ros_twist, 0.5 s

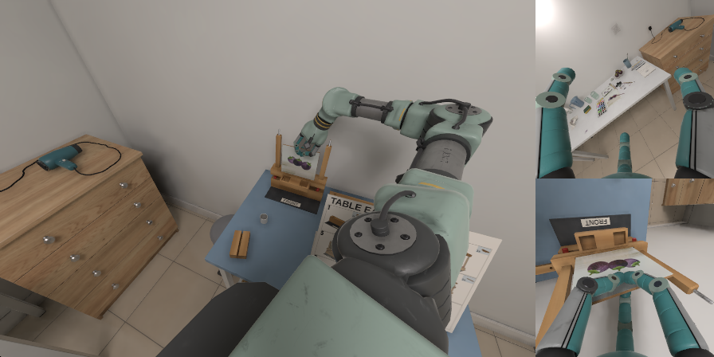R 407 -625 252, 39 2 -92, 89 -26 37, 1, tips 0 -8 146, 6 2 145, -10 6 147. L 214 592 579, 95 9 -30, 8 -100 -4, 142, tips 0 82 147, 71 -41 147, -71 -41 147. Base. Head -48 43. Camera 78 -63 703, 49 -55 -68, -74 -67 0

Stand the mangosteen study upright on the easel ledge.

right_twist: {linear: {x: 0.000, y: 0.000, z: -0.022}, angular: {x: 0.00, y: 0.00, z: 0.00}}
right_gripper: {position: 0.008}
right_thumb: {thumb_x: 0.000, thumb_y: 0.000, thumb_z: 0.000}
right_index: {index_x: 0.000, index_y: 0.000, index_z: 0.000}
right_middle: {middle_x: 0.000, middle_y: 0.000, middle_z: 0.000}
left_twist: {linear: {x: 0.000, y: 0.000, z: 0.000}, angular: {x: 0.00, y: 0.00, z: 0.00}}
left_gripper: {position: 0.142}
left_thumb: {thumb_x: 0.000, thumb_y: 0.000, thumb_z: 0.000}
left_index: {index_x: 0.000, index_y: 0.000, index_z: 0.000}
left_middle: {middle_x: 0.000, middle_y: 0.000, middle_z: 0.000}
cmd_vel: {linear: {x: 0.000, y: 0.000}, angular: {z: 0.000}}
head: {pan: 0.00, tilt: 0.00}
